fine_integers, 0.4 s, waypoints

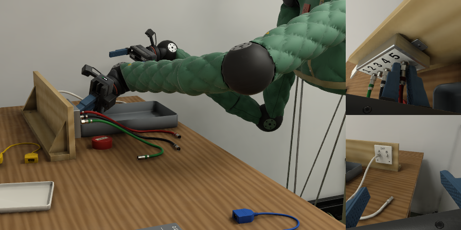R 725 -349 135, 91 41 -7, 41 -87 26, 110. L 912 171 81, 70 64 -32, 10 -52 -85, 12. Camera 977 1632 452, -21 -94 -25, -98 22 0
72520,-34875,13477,-20934,-7532,-20650,11000,91171,17122,8106,-19584,3570,-8624,1154

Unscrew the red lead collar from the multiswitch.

72558,-34683,13477,-20931,-7542,-20655,11000,91014,17358,8106,-25314,-449,-12258,46
